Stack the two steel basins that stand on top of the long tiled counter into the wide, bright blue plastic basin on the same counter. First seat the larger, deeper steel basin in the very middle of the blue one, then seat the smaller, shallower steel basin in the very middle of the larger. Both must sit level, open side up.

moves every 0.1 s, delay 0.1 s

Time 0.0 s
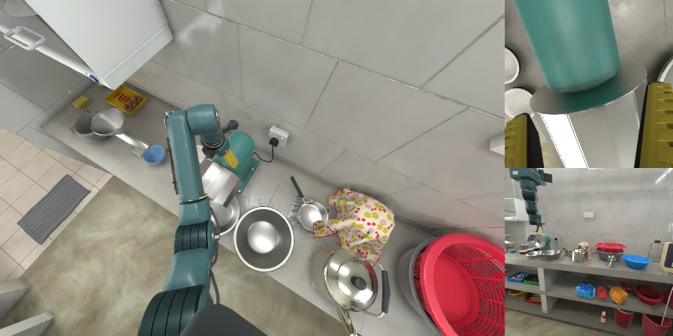C569 R471646318500600500586500449092e466610246

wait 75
B500496500
B500487500
B500474500
B500462500
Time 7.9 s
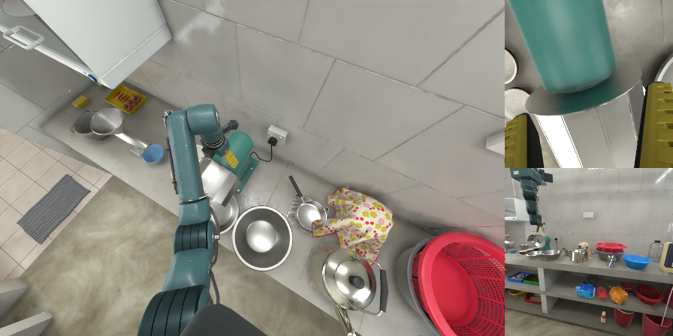C569 R472646317500600500586500449092e466610246

B501452500
B501444500
B500438501
B500435501
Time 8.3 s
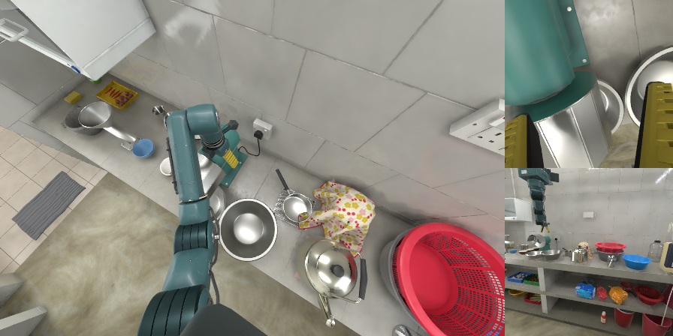C569 R473646316500600500587500450092e467610246

B501434500
B501435500
B500438500
B500445500
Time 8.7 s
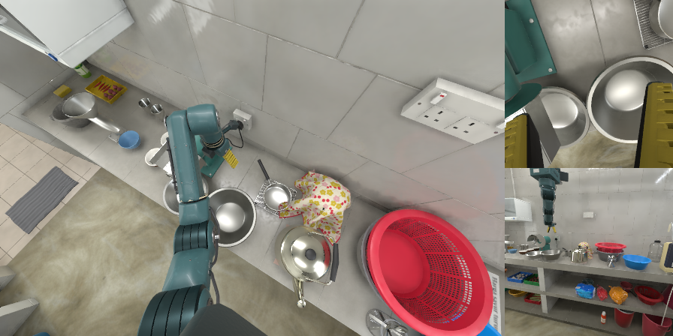C569 R477647316500600500587500450092e473611244

B500453500
B500463500
B500474500
B500486500
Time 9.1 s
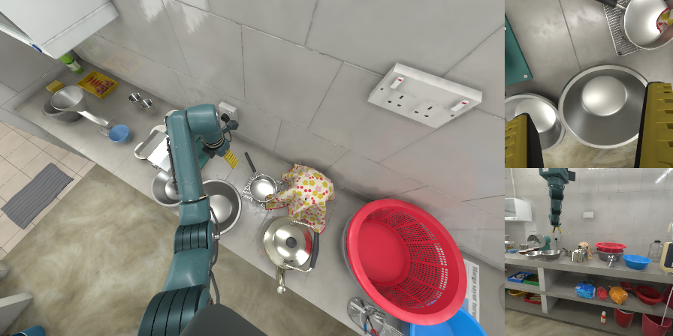C568 R471645319500600500587500450092e467609249

hold
hold
hold
hold
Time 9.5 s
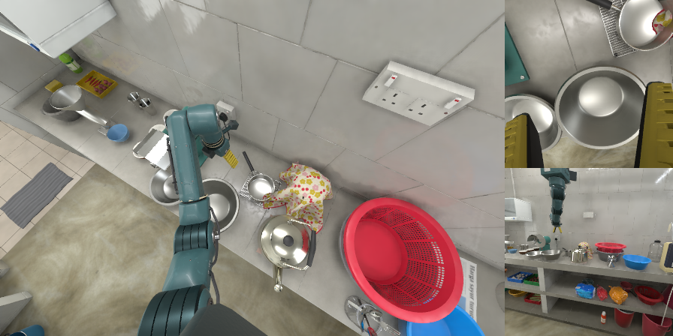C569 R471647316500600500586500449092e467611245

hold
hold
R497503495500497498500
R492507489501494496500
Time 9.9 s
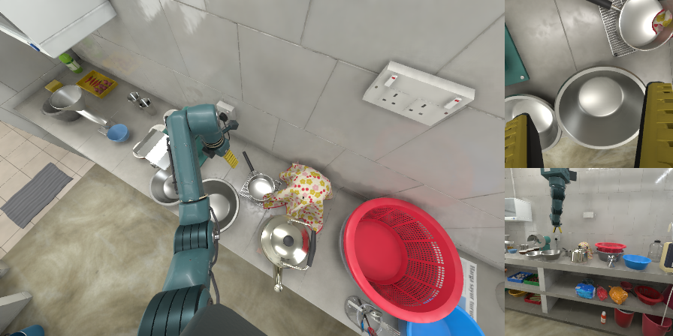C569 R471647316500600500586500450092e467611245

R486513480501490494500
R482517475502486491500
R479520470502484490500
R479520470502483489500
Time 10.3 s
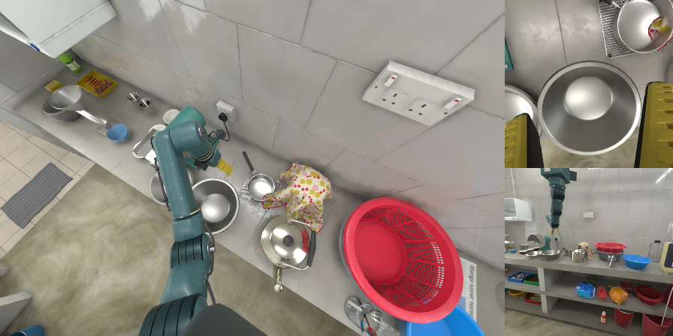C569 R463654306512599504594490468092e462620233

R479520470501483489500
R478520470501484489500
R479520470502484490500
R479520470502483490500
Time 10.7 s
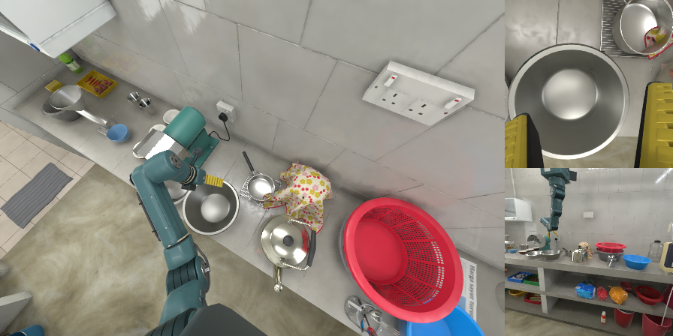C569 R455661294525596510596476488092e460625222

R479520470501483490500
R478520470501484490493
R478521470502484490500
R478522470502484490485
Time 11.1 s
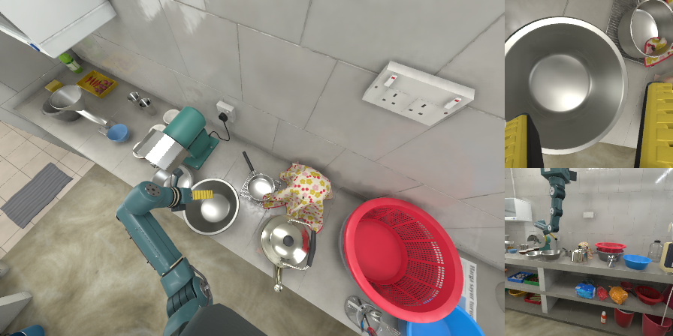C569 R446669281536591520592462511089e461630208

R479523470502483490500
R479523470502483490491
R479523470501484490500
R478522471501484490490
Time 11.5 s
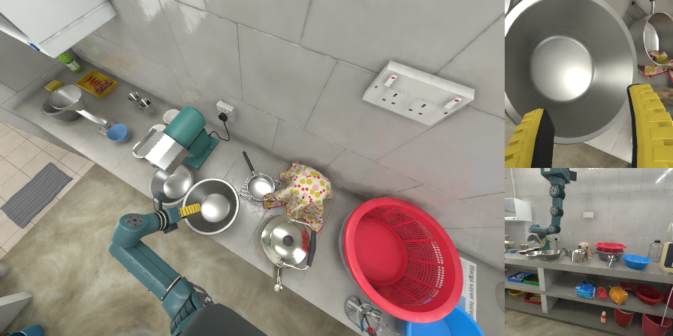C569 R436679269543584533579447531069e464632199

R478523470501483490500
R478523470502483490490
R479522471502484490500
R479520473501485491495
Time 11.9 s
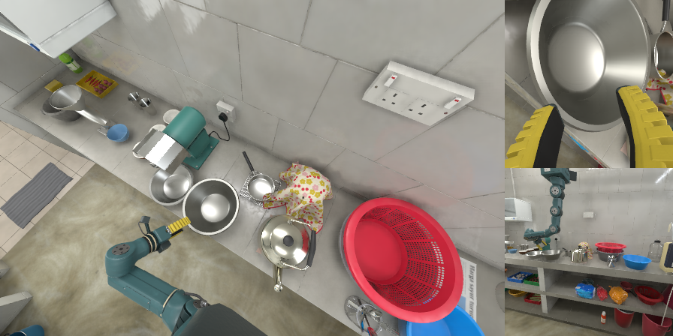C569 R426690254547574548557433548054e464632195

R484516479500488493500
R489511486500492496500
R495506493
R498502498499499500500
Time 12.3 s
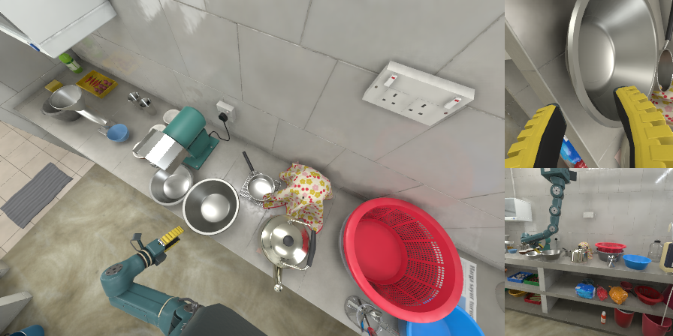C569 R421695248546570554545429554051e461632194

R499500500
hold
hold
hold
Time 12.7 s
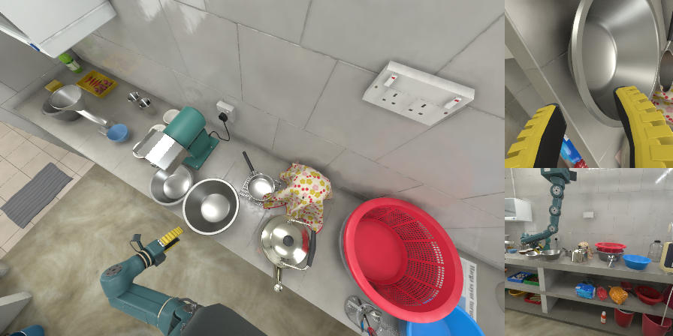C569 R421695248546571554546429554051e461632194

hold
R499500501
hold
hold
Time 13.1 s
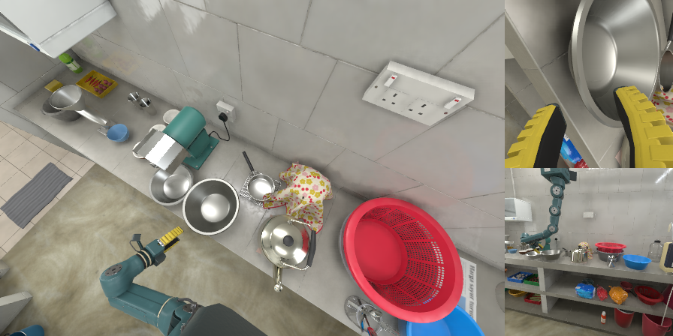C569 R420695248546571554546429554051e461632194

hold
hold
R501501500
R503505502
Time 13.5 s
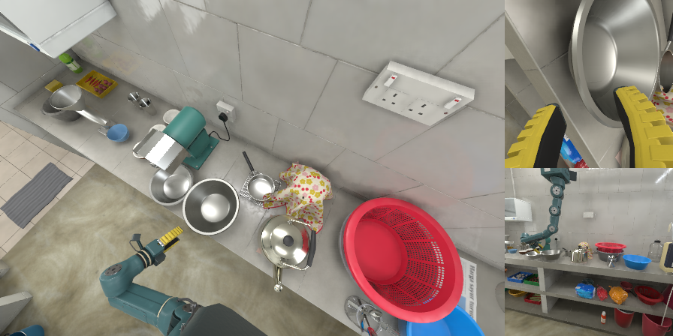C569 R420695248546571554546429554051e461632194

R506511505
R510519511
R513527515
R515529516
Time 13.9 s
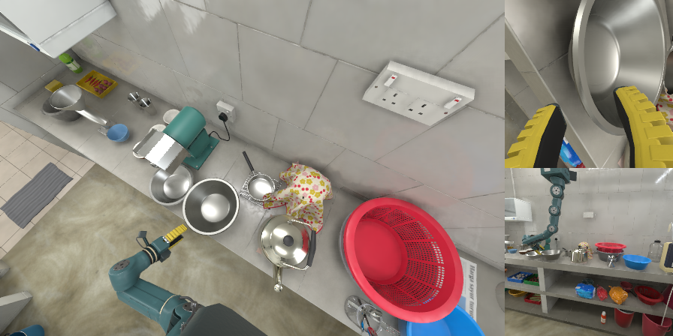C569 R424701251546571554546429554051e460631194

R514527516
R513523515
R511518512
R507512508
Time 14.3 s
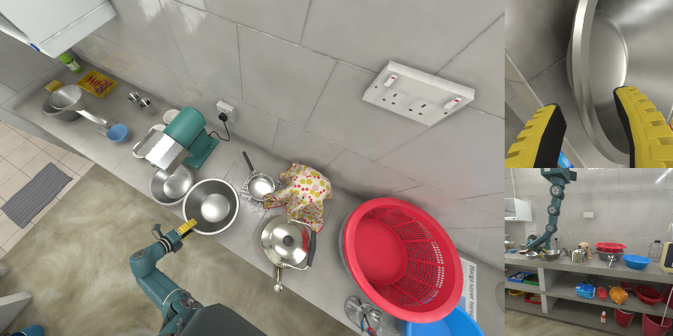C569 R429712258546571554545429554051e457631197

R505507505
R502503503
hold
hold
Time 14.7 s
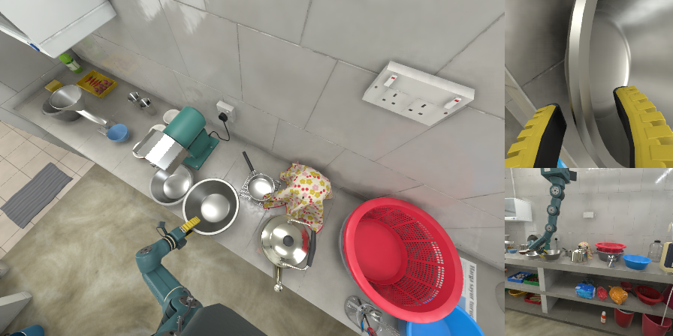C569 R431715260546571554546429554051e456630198

hold
hold
hold
R500500500500500500460
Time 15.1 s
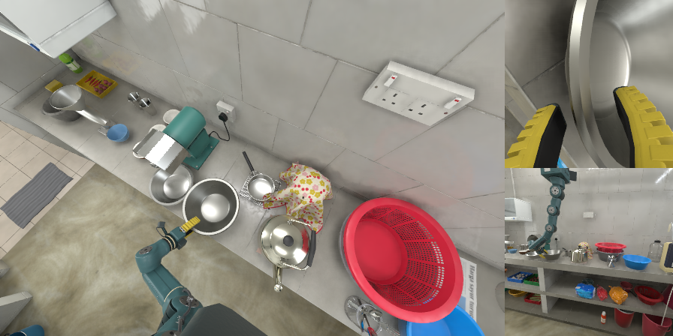C569 R431715260546571554546429554051e456630198

R500500500500500500460
R500500500500500500460
R500500500500500500460
R500500500500500500468
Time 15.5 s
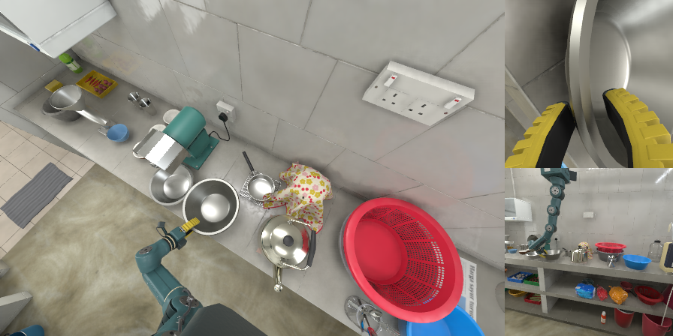C569 R431715260546571554546429554026e456630198

hold
hold
hold
R499499500
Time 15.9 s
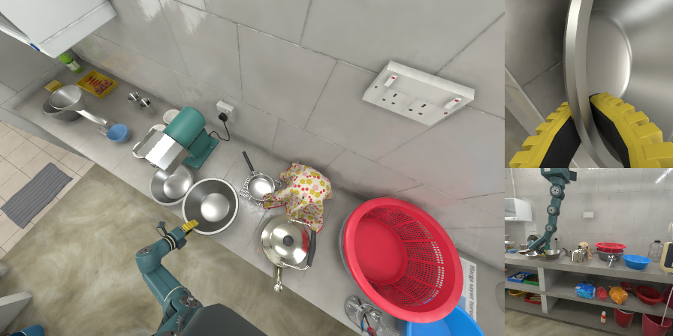C569 R431714260546571554546430554002e456630198

R499491500
R499482499
R501471497
R502463493502500499500
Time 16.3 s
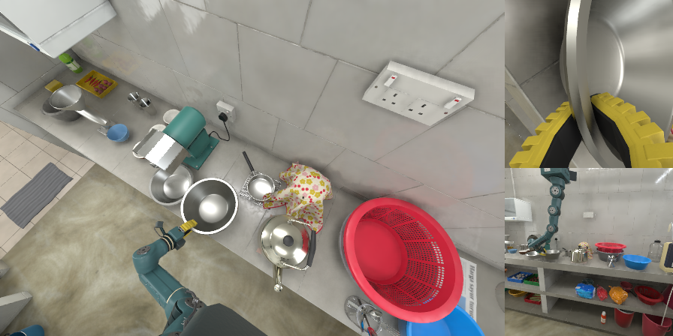C569 R431708259545572553546431555003e462632196

R507457485504500497500
R512455478504500496500
R513454476504499496500
R511451481504499497500
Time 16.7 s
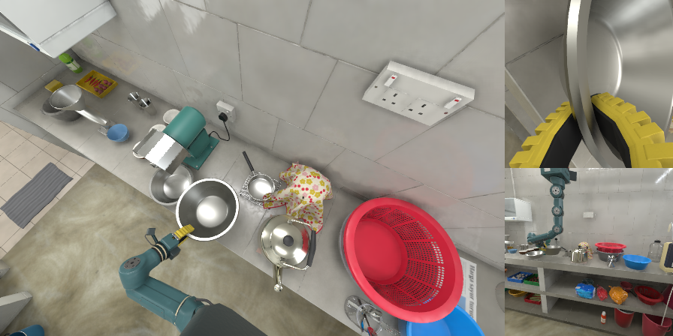C569 R434691252546570555545428554002e472633192

R506447490504498497500
R502444498503497497500
R499442501503497497500
R500446501503497498500
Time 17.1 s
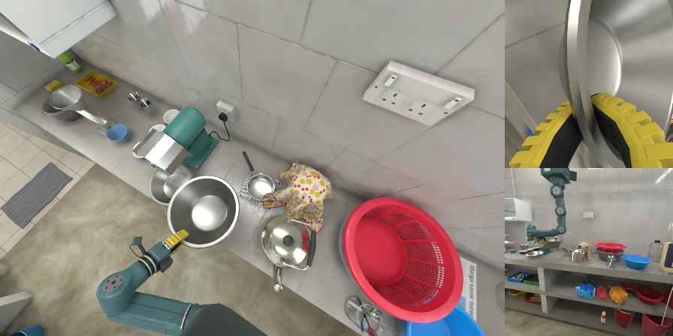C569 R436669248545567559541426554002e480632191

R500460500503498498500e499493500
R500474501503499498500e499487500
R500481501502499498500e500486500
R500489501e501492500
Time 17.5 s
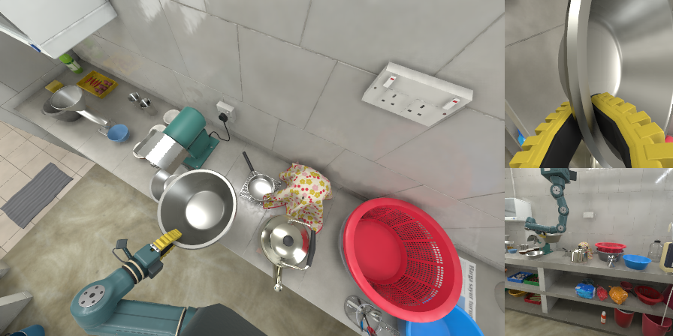C569 R437654248544565561538424553002e480630191

R499496500
hold
R499499500502500500500
hold
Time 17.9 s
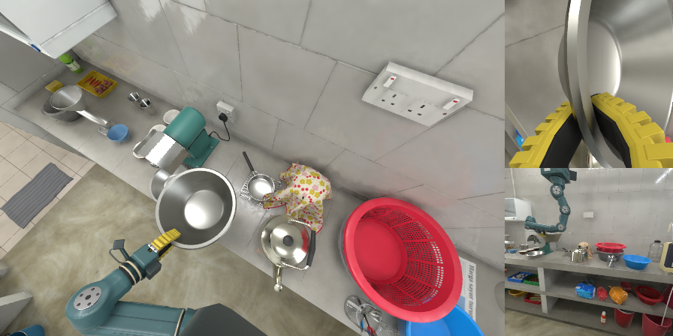C569 R436652248544565562537424553002e480628191

hold
hold
hold
R500499500502500499500
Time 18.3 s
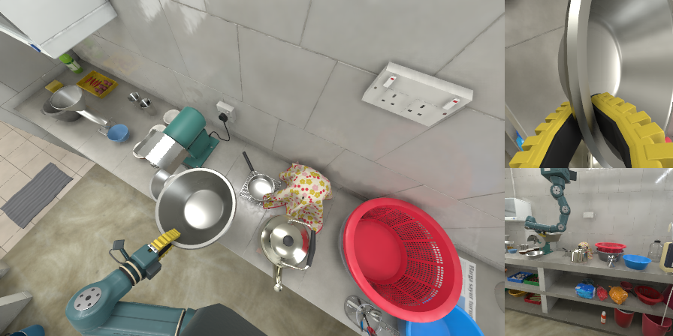C569 R436652248544565562538424553002e480628191

hold
hold
hold
hold
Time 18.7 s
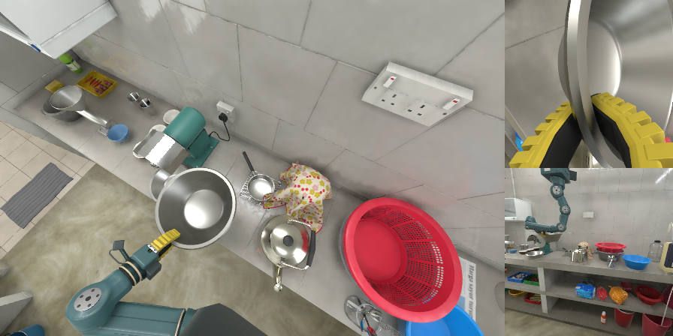C569 R436652248544564563537423552002e480628191

hold
hold
hold
hold
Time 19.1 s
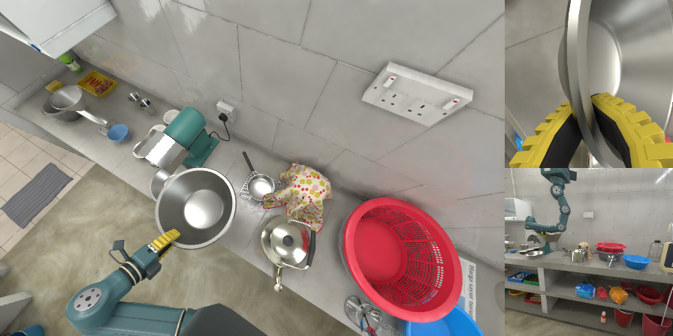C569 R436652248544564563537423552002e480628191

hold
hold
hold
hold
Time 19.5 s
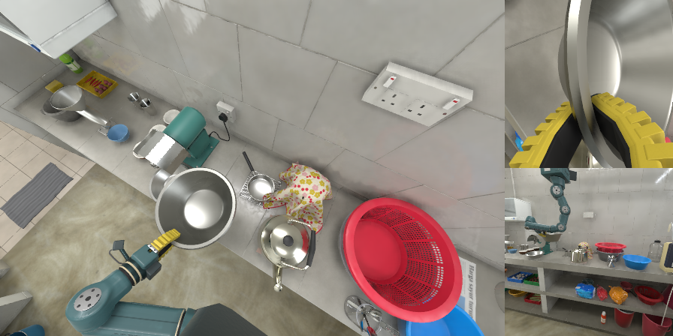C569 R436652248544564563537423552002e480628191

hold
hold
hold
hold
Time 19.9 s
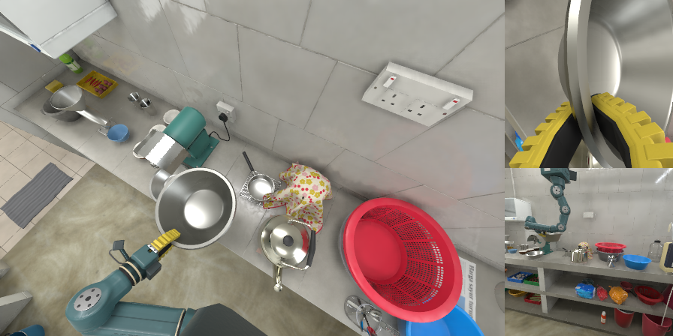C569 R436652248544564563537423552002e480628191

B500496500
B500491500
B500486500
B500482500
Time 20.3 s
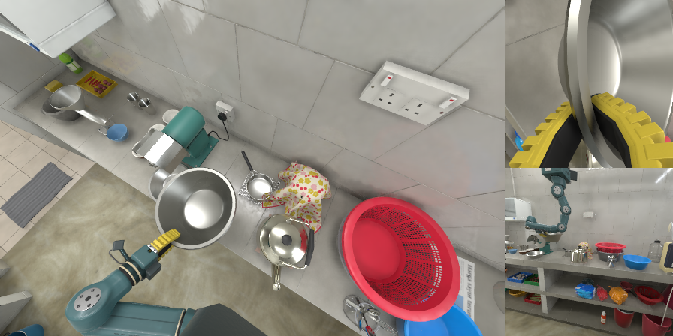C568 R437652250544564563537423552002e481628193

B501477500
B501472500
B500467500
B500463499
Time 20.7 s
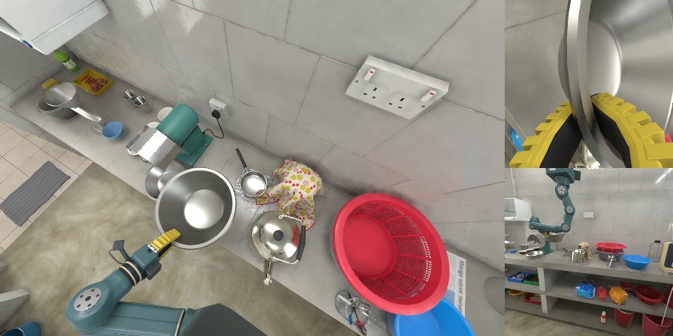C569 R433649245544564563537423553002e476625189

B500459499
B500455500
B500451500
B501448500
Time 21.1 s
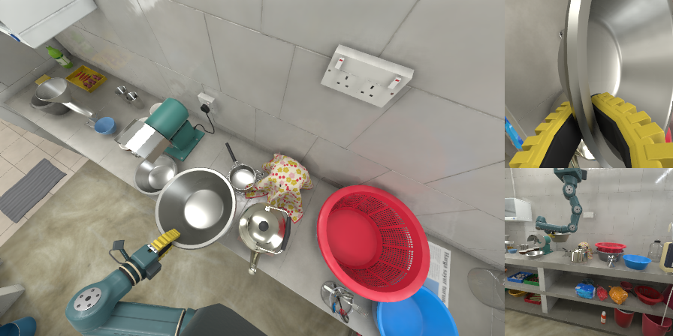C568 R444653250544564563537423552002e488629193

B501445500
B500441500
B500438499
B501435499
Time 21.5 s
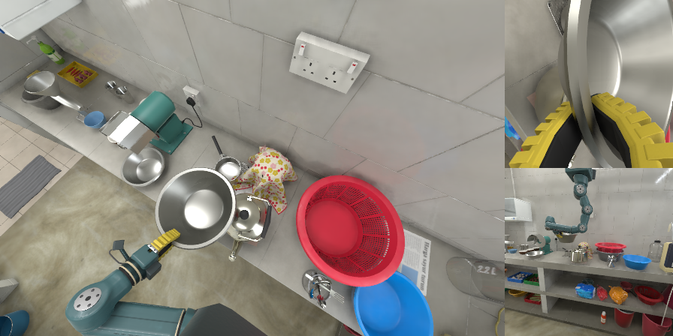C568 R437652246544564563537423553002e478628190

B501433499
B500431500
B500429500
B501427500
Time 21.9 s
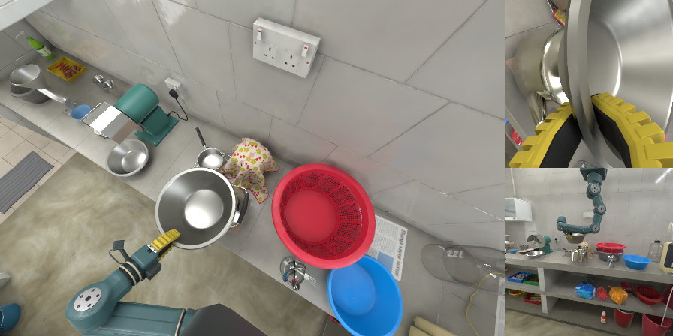C568 R439650248543564563537423553002e480626193

B501426499
B501425499
B501424500
B501423500
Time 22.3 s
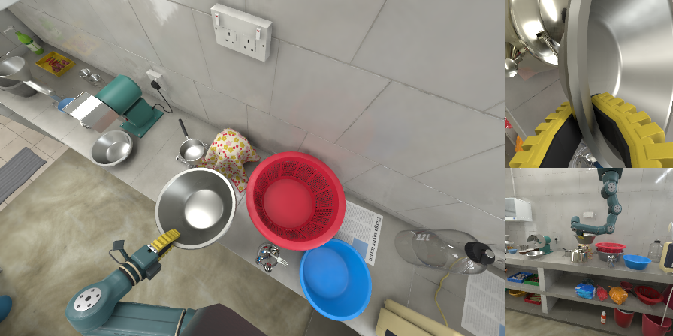C569 R440652243543564563537423553002e481628189

B501423499
B500423499
B500424500
B501425500
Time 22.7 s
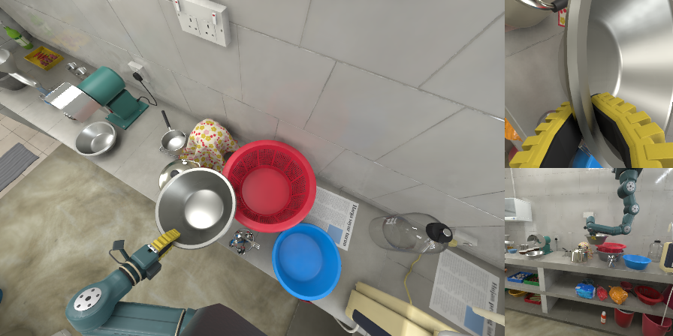C570 R442654244543564563537424553002e484630189

B502426499
B501427499
B501428500
B501430500
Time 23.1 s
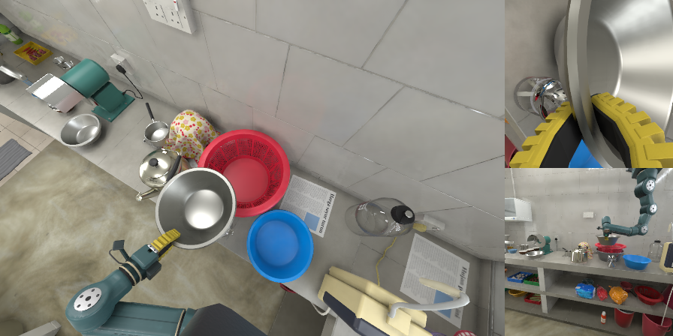C568 R442651248543564563537423553002e483627193

B501433500
B501436499
R500499501501500499500 B501438499
B501441500
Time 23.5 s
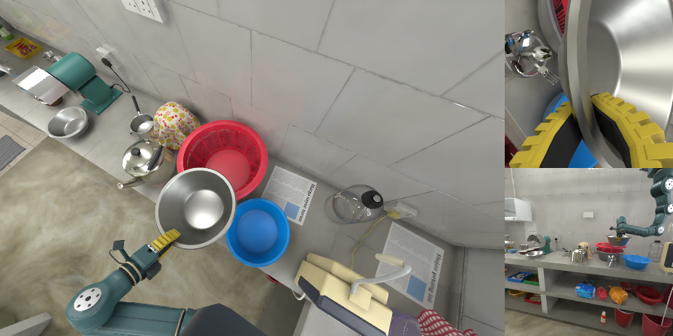C569 R439653248545564562538423552002e479629192

B501444500
B500448500
B500451499
B501455500
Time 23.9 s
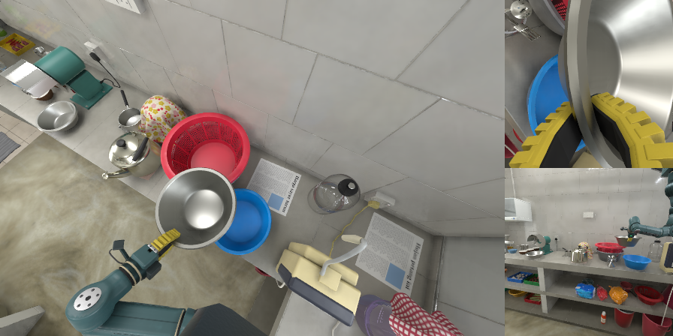C569 R441656244544564563537423553002e485632187

B501459500
B501463500
B501468499
B500472500
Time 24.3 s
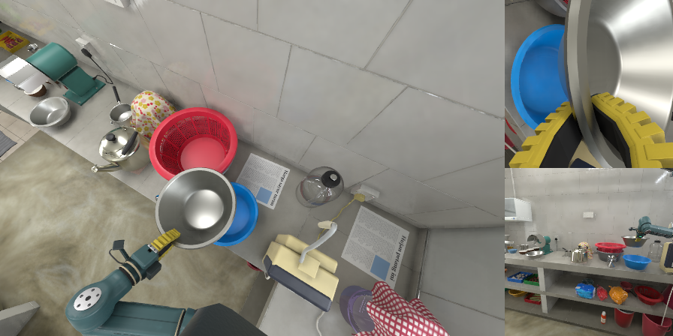C570 R435657245544564562537423552002e477633189

B500477500
B500481500
B500486500
B501490500
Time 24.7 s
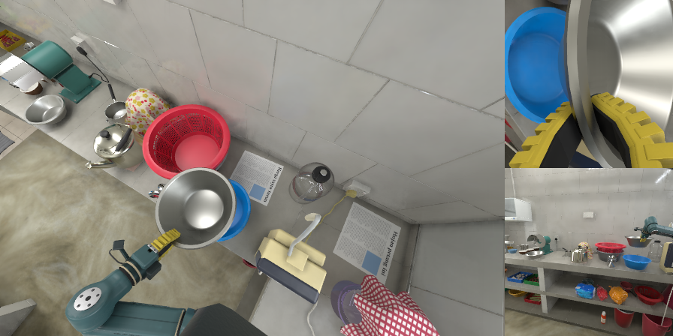C568 R436655248544564563537423553002e480631192

hold
hold
hold
hold
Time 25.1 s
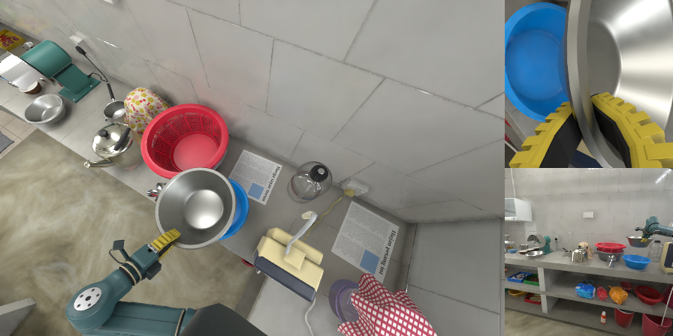C568 R437654246544564563537423552002e481630189

hold
hold
hold
hold
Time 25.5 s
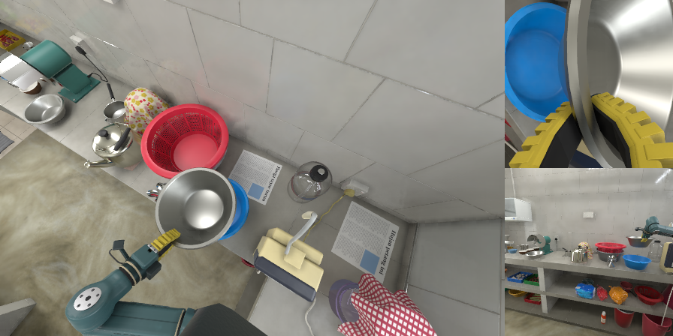C568 R437654246544564563537423552002e481630189

hold
hold
hold
hold
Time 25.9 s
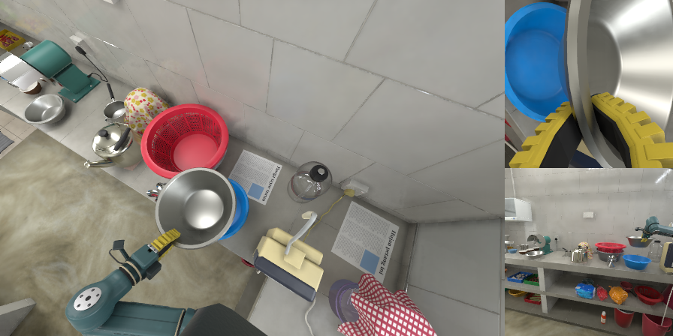C568 R437654246544564563537423552002e481630189

hold
hold
hold
hold
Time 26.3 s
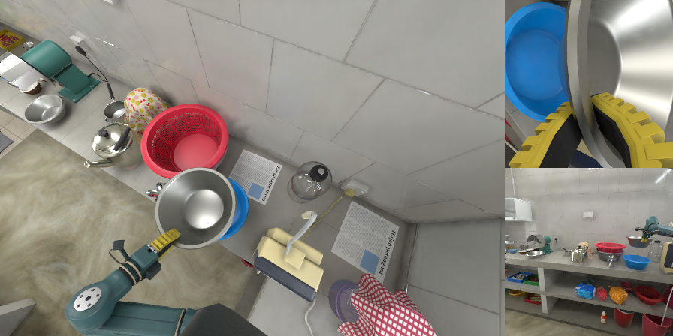C568 R437654246544564563537423552002e481630189

hold
hold
hold
hold
